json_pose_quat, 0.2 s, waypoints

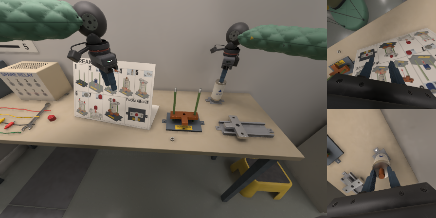R 730 -386 152, 0 0 -100, 87 -50 0, 32. L 597 163 213, 0 0 -100, 76 65 0, 42. Camera 145 -9 453, 76 -7 -64, -9 -100 0
{"right": {"position": [0.730, -0.386, 0.152], "rotation": [0.001, -0.865, -0.502, -0.001], "gripper": 0.032}, "left": {"position": [0.597, 0.163, 0.213], "rotation": [0.000, 0.415, 0.910, -0.001], "gripper": 0.042}}

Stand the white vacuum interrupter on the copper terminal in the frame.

{"right": {"position": [0.730, -0.386, 0.154], "rotation": [0.001, -0.867, -0.497, 0.000], "gripper": 0.000}}
